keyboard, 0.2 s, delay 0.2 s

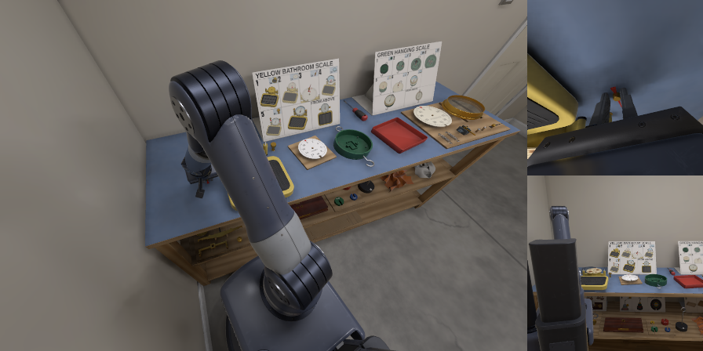R -228 660 494, -12 91 39, -94 2 -33, 21. Base. Camera 675, 0 79 61, 100 0 0

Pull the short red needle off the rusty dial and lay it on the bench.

> r6 z5
